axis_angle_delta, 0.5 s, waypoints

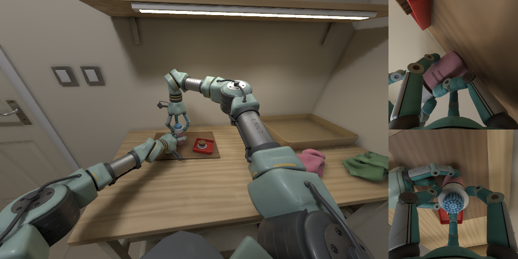R 604 -366 104, 0 0 -100, 9 -100 0, 52, tips 0 -33 146, 29 18 146, -30 17 146. L 596 -354 34, 45 -79 -42, -21 37 -91, 55, tips 0 -28 102, 35 -18 152, -35 -18 152. Base. Head -39 31. Camera 96 -60 454, 66 -54 -52, -63 -77 0

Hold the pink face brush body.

right position: 0.0 -0.1 -0.2; rotation: 0.00 0.00 -1.00 67.7; gripper: 3.7; thumb: 0.0 1.9 -0.7; index: -2.6 -1.3 -1.1; middle: 2.6 -1.3 -1.1
left position: 0.0 0.0 -0.2; rotation: 0.72 0.68 0.15 0.3; gripper: 4.0; thumb: 0.0 0.0 0.0; index: -1.4 0.5 -0.2; middle: 1.6 0.7 -0.3
base: 0.0 0.0 0.0
